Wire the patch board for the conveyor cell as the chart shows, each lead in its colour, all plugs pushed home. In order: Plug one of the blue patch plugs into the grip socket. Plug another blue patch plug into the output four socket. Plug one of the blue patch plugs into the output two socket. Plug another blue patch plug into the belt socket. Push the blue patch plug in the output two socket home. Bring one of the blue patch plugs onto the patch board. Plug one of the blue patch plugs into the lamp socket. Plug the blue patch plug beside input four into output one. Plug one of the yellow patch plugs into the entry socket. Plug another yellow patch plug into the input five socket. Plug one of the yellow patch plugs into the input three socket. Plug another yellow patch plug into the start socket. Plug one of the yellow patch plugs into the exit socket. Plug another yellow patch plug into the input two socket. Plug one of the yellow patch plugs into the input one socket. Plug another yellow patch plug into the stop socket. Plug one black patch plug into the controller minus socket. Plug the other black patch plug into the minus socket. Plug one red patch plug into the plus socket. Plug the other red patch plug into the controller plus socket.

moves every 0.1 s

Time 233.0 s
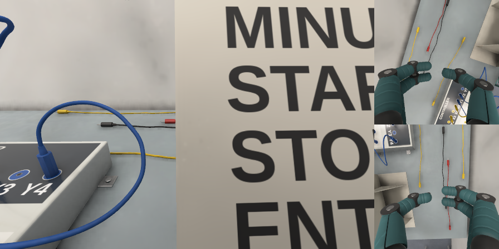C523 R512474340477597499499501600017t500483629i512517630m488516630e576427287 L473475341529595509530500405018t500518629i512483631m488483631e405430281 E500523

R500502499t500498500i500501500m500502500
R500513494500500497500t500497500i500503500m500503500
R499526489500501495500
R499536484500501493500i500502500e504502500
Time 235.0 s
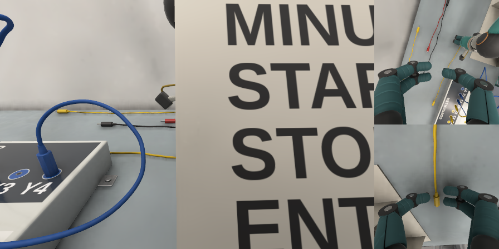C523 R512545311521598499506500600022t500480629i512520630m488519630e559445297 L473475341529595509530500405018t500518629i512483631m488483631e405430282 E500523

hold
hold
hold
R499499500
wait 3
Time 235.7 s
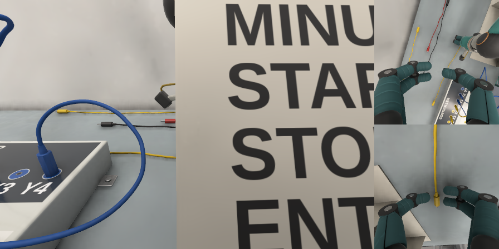C523 R511545311521598499506500600022t500480629i512520630m488519630e559445297 L473475341529595509530500405018t500518629i512483631m488483631e405430282 E500523

R507504498e501497499
R513508497e506498499
R514510498e509502500
R512510499e509506501
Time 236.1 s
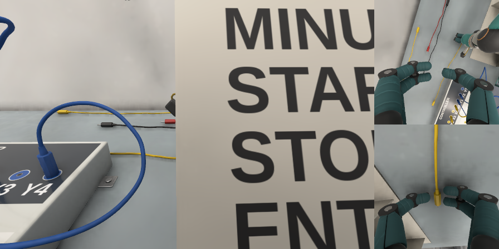C523 R516548310521598499506500600022t500480629i512520630m488519630e561445297 L473475341529595509530500405018t500518629i512483631m488483631e405430281 E500523

Re504502500
R501501500
hold
hold
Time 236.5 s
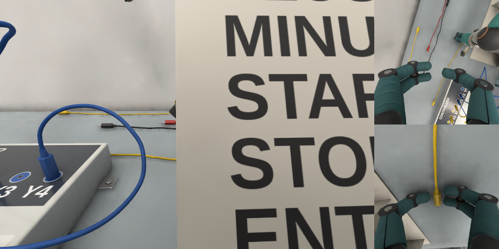C523 R517550310521598499506500600022t500480629i512519630m488519630e562447297 L473476341529595509530500405018t500518629i512483631m488483631e405431281 E500523

R498499500t500505501i500497501m500496501 L500504499500500501500t500503501i500497500m500497500
R495497500i500496501 L501508497
Rt500505500m500495500 L501510496499500501500t500502500
Rt500504500i500495500m500495500 L500511496499500502500
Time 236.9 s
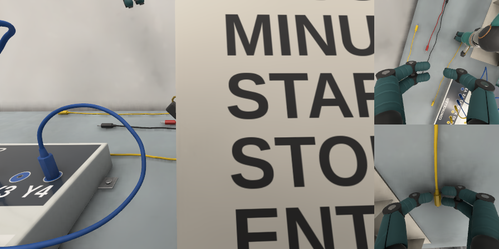C523 R516549310521598499506500600014t500485630i512516631m488515631e562447297 L474479340528596509530500405023t500520630i512480631m488481631e405431281 E500523

Ri500495500m500495500 L501512495
Rt500502500i500495500m500495500 L501512495500501502500
Rt500503500i500495500m500498500 L501513495499501502500
Rt500498500i500495500m500500499 L501514495499501502500
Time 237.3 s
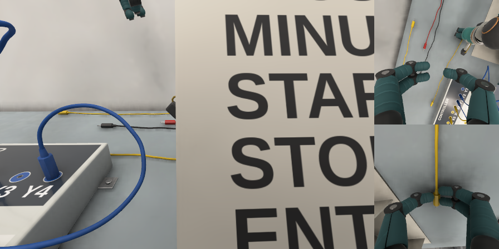C523 R516549310521598499506500600007t500487630i512510631m488512631e562446297 L474485337525597507529500404023t500520629i512480631m488480631e405433282 E500523

R500500500i500495500 L501515495499500502500
Rt500503498i500498499m500496498 L501515494499500502500
Rt500512493i500493495m500490495 L501515494500501502500
R500499500t500518488i500489491m500485492 L501515494500501502500
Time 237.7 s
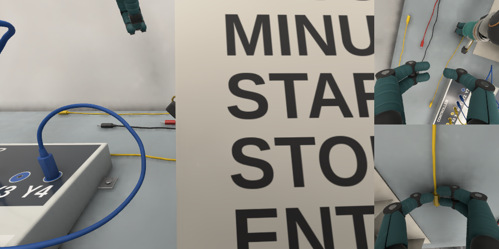C523 R516549310521598499506500600006t500487630i512508630m488511631e562446297 L474492335522597507528500404023t500520629i512480631m488480631e404434283 E500523

R500493500t500519486i500486490m500483490 L501515494499500502500
R501486501t500519486 L502515495499500502500
R503479504500502502500t500520486 L502515494499501503500
R506475508500506504500 L501515494e504500502
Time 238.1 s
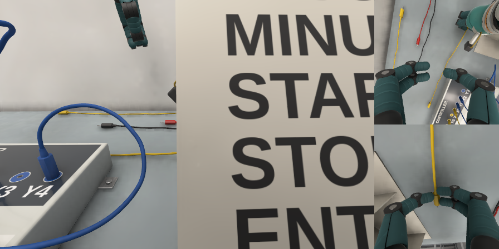C523 R517542311518598499509500600005t500487630i512508630m488512631e564443296 L475499332518598505528500404023t500520629i512480631m488480631e405436284 E500523

R512471516501511507500t500520485m500482490 L501515494500500502500
R517468523502515510500 L501515494500500502500
R519466527503516512500e539486484 L502514495499501502500
R521468528503515512500e536488483 L502516494499501503500
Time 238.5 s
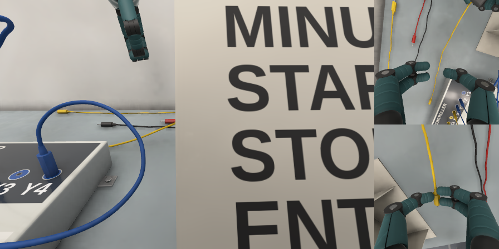C523 R524527322502600500530499595005t500487630i512508630m488512631e579437291 L475505330515599504527500404023t500520629i512480631m488480631e406436285 E500523

R521470528504513512500 L501516494
R520472528505511511500 L501515494499500502500
R521477530505509511500 L501516494499501503500
R524480533505506511500 L501515495
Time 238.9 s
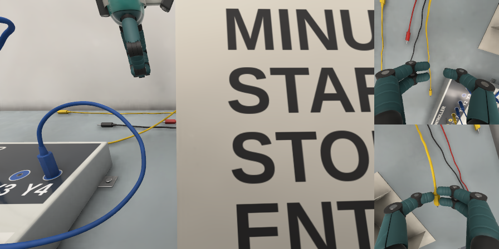C523 R533515335485599508545500589005t500487630i512508630m488512631e593436284 L476512328511599503526500403023t500520629i512480631m488480631e407438286 E500523

R526482534505503511500 L501515494499500502500
R525482535506500512500 L501514494499500502500
R525482535506498512500e515510494 L501513495499501502500
R526482536506495512500e511511496 L501512495500501502500
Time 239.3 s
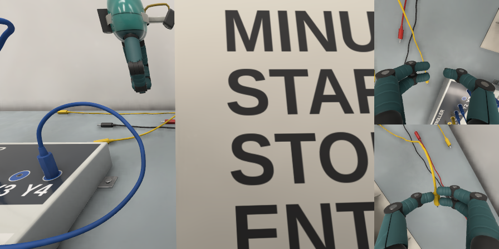C523 R544507351468593515544501590005t500487630i512508630m488512631e602441280 L476518325508600502525500403023t500520629i512480631m488480631e408440288 E500523

R526481536506493512500 L501511496500500502500
R525483535506492511500 L501512496
R521484531505492510500 L501510497499500501500
R517488524503492509500 L500510496499501502500
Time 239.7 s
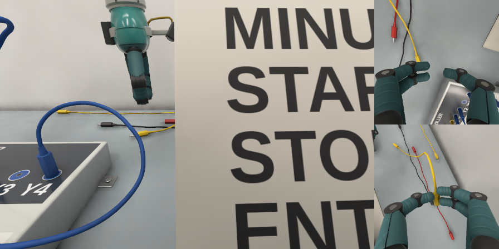C523 R554500365451586517533501594005t500487630i512508630m488512631e602447283 L476523323506600501525500403023t500520629i512480631m488480631e410442289 E500523

R510493514502495505500
R503498505 L500501499500500500500
hold
R500500500501501500500 L500500500
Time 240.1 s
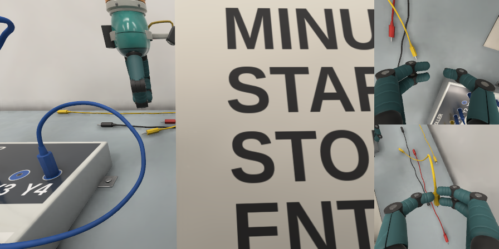C523 R555498368448584516530500595005t500487630i512508630m488512631e600450285 L476524323505600501525500403023t500520629i512480631m488480631e410442289 E500523

hold
hold
hold
hold
L503508512499496504500
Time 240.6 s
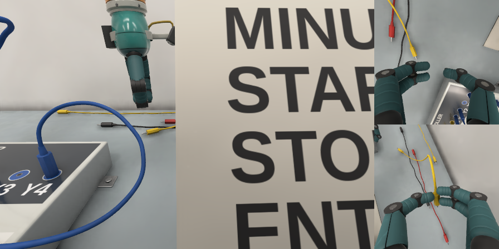C523 R555499368448584517531500595005t500487630i512508630m488512631e601450285 L476524323505600501525500403023t500520629i512480631m488480631e410442289 E500523

L505516524498491508500e531507513
L507522533496488510500
L508524538496487511500
L506527536495487511500
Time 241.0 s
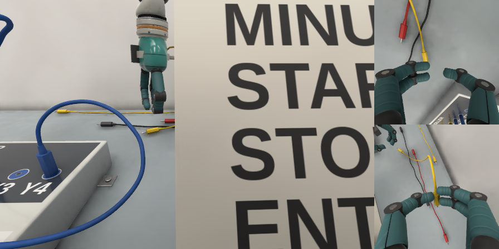C523 R555498368448584517531500595005t500487630i512508630m488512631e601450285 L479532337491600495541499409023t500520629i512480631m488480631e427449296 E500523

L505528530496489510500
L504526519498493506500
L502521510499496503500
L499512504
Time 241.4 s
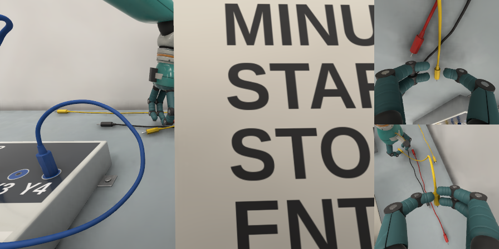C523 R555498368448584517531500595005t500487630i512508630m488512631e601450285 L480542346483598488552499414023t500520629i512480631m488480631e443463299 E500523

hold
L500500500
hold
L499501499
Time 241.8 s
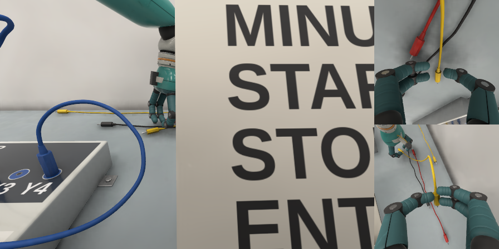C523 R555498368448584517531500595005t500487630i512508630m488512631e601450285 L480544346482598489552500415023t500520629i512480631m488480631e443464299 E500523

L494504495
L489507490500499500500
L489509490e487495499
L491509493500500500500
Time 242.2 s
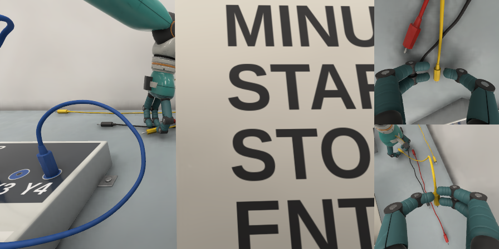C523 R555498368448584517531500595005t500487630i512508630m488512631e601450285 L476547343482598489553500415023t500520629i512480631m488480631e438462299 E500523

R500500500 L496505496
hold
hold
hold
L503500501t500495500i500502502m500505500
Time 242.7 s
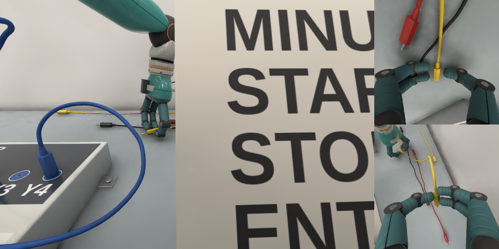C523 R555499368448584517531500595005t500487630i512508630m488512631e601450285 L475548342483598490552500415023t500520629i512481629m488480631e437462299 E500523

L505498503t500494500i500503502
L505498502i500504501m500505500
L502499501t500497500i500505500m500505500
Lt500498500i500505500m500505500
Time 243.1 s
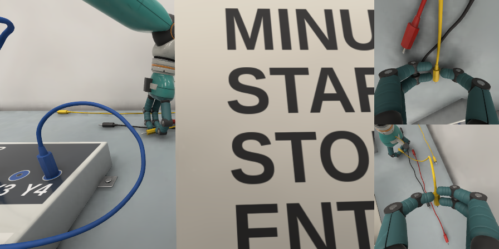C523 R555499368448584517531500595005t500487630i512508630m488512631e601450285 L477547343482598489553500415012t500515629i512485631m488486631e439463299 E500523

Lt500498500i500505500m500505500
Lt500497500i500505500m500506500
Lt500501500i500505500m500500499
Lt500502500i500505500
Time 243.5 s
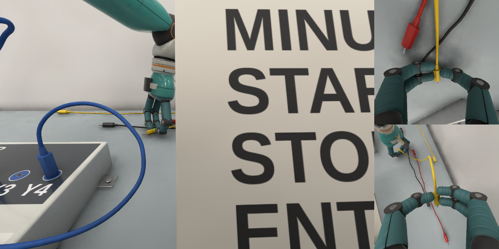C523 R555499368448584517531500595005t500487630i512508630m488512631e601450285 L477547343482598489552500415007t500514630i512490631m488489632e439463299 E500523

Lt500496497i500502498m500505497
Lt500488493i500507495m500511495
R499498499 L500499500t500482488i500511492m500515492
R497487493500503502500 L501493501t500481487i500513491m500517490
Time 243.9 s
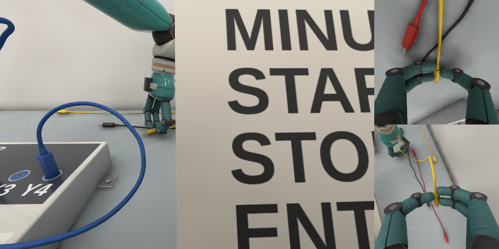C523 R555498368448584517531500595005t500487630i512508630m488512631e601450285 L477547343482598489552500415006t500514630i512492630m488489631e439463299 E500523

R494475485501508503500 L501485501i500514491m500518489
R492465479502511504500e522478474 L503475501t500481486
R490461476503512505500e522477471 L505469502
R488459475503512506500e520479470 L505463507502500497500t500480486m500519489
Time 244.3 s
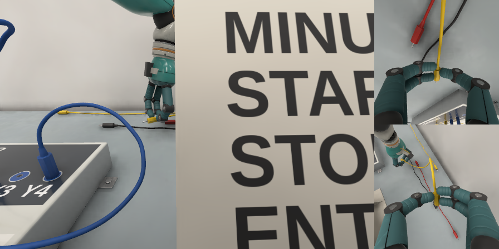C523 R551484360446580528545499589005t500487630i512508630m488512631e610441274 L478536344483598489552500415006t500513630i512492630m488489631e439457298 E500523

R488461476502513506500e517482471 L503463511504500493500
R488461480503513505500 L498463519508500487500
R488468486503512505500 L492470523511499482500
R487477498503512505500 L489473526512499479500
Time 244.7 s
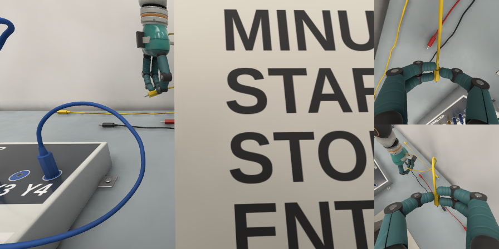C523 R546468351447574542562499579005t500487630i512508630m488512631e615434264 L478521351501600501553500415006t500513630i512492631m488489632e428449296 E500523

R487485511504512505500 L489473527513499479500e457494489
R486496525504512505500 L488474527513499479500e459497487
R486504536504512504500 L489473527513500478500e463503488
R485509542505513504500 L489474527513500478500
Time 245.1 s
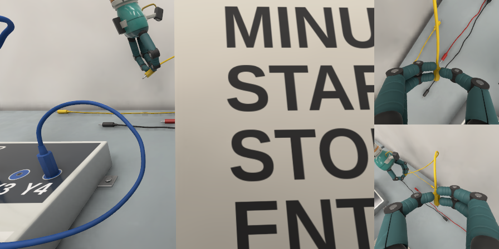C523 R540464361451567556575500566005t500487630i512508630m488512631e611432268 L474509363533592520553500415006t500513630i512492631m488489632e411448291 E500523

R486510543505513504500 L488474527513499479500
R488511539504511503500 L489479523511499482500
R490508532504509502500e477497517 L492482519510499485500
R494504518503506501500e486496508 L496490511506500491500
